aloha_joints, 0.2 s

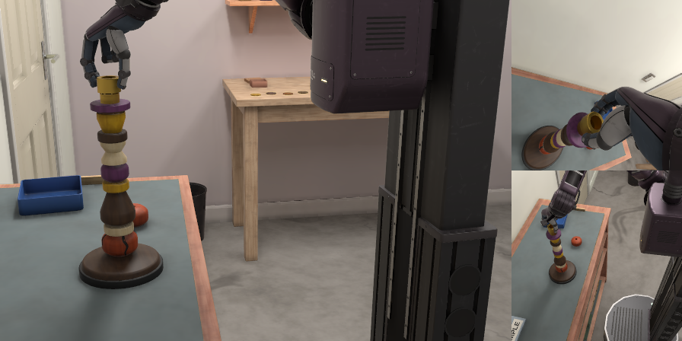R joints 136 -1 -124 100 -77 77 -54, 472 31 1194, 0 -1 -100, 77 -64 0, 34, tips 13 15 105, 20 62 106, 5 62 105, -9 33 56, -18 33 50. Torso joints 770. Base. Camera 477 1033 1359, -22 -93 -30, -97 23 0
[2.365, -0.023, -2.167, 1.742, -1.345, 1.351, -0.947, 0.42, 0.013, 0.015, 0.105, 0.020, 0.062, 0.106, 0.005, 0.062, 0.105, -0.009, 0.033, 0.056, -0.018, 0.033, 0.050, 0.770, 0.000, 0.000, 0.000]

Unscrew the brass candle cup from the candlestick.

[2.362, -0.024, -2.169, 1.743, -1.347, 1.348, -0.943, 0.37, 0.013, 0.018, 0.105, 0.020, 0.060, 0.106, 0.005, 0.061, 0.105, -0.009, 0.033, 0.056, -0.018, 0.033, 0.049, 0.770, 0.000, 0.000, 0.000]
